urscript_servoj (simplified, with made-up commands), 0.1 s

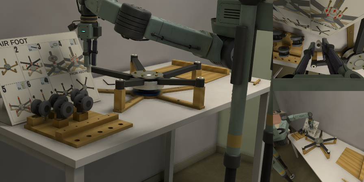R joints -68 106 82 93 73 97 -46, 722 170 171, 0 0 -100, 31 -95 0, 21. Torso joints 600. Base. Camera -487 1323 513, 62 -74 -26, -76 -65 3
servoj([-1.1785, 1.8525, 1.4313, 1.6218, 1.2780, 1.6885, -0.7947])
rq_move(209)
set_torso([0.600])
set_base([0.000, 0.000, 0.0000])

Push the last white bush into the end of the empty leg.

servoj([-1.0435, 1.8789, 1.4354, 1.5594, 1.2597, 1.7017, -0.8240])
rq_move(255)
set_base([0.000, 0.000, 0.0003])
